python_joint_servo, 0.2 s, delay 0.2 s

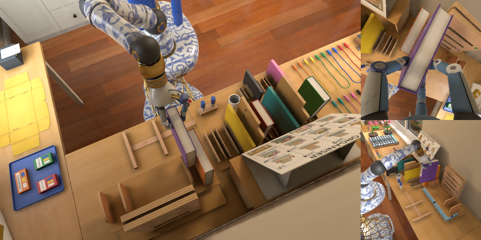R joints 72 44 95 88 126 -68 -69, 593 -121 415, 47 0 -88, 1 -100 1, 31, tips 0 -34 146, 14 11 143, -15 11 142. Torso joints 519. Base. Camera 929 -170 1129, -42 9 -90, 39 92 -9
arm.servo_j([1.260, 0.762, 1.659, 1.541, 2.198, -1.194, -1.201])
arm.gripper.move(0.031)
arm.move_thumb(0.000, -0.034, 0.146)
arm.move_index(0.014, 0.011, 0.143)
arm.move_middle(-0.015, 0.011, 0.142)
torso.move(0.519)
base.move(0.000, 0.000, 0.000)

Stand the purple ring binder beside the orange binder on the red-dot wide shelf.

arm.servo_j([1.278, 0.770, 1.661, 1.580, 2.190, -1.161, -1.183])
arm.gripper.move(0.016)
arm.move_thumb(0.000, -0.007, 0.134)
arm.move_index(0.015, -0.007, 0.137)
arm.move_middle(-0.018, -0.005, 0.140)
